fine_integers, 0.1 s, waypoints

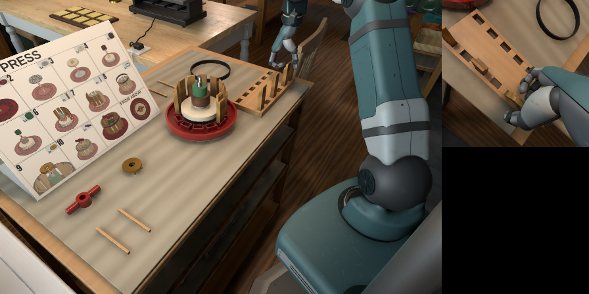R 560 -233 104, -55 -25 -80, 72 34 -61, 24, tips 15 39 124, 23 77 95, 4 78 101. Base. Camera -62 453 572, 61 -40 -68, -54 -84 0
55957,-23323,10388,-14468,-22625,7591,2369,1523,3872,12377,2329,7684,9528,420,7799,10052,0,0,0

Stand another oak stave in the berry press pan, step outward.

55833,-23367,9275,-14477,-22683,7597,2389,1589,3838,12379,2328,7597,9536,421,7831,10050,41,0,-7
